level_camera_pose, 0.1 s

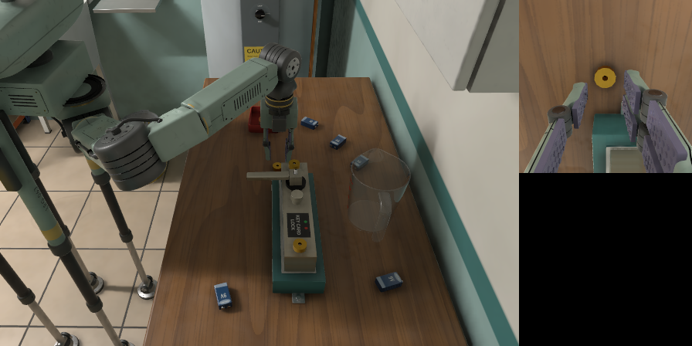R 37 641 763, 0 100 0, 100 0 -2, 36. Base. Camera 702, -1 68 73, 100 2 0
R509660441500600500600500498036 B500500500

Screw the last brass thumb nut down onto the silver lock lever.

R509661441500600500600500498036
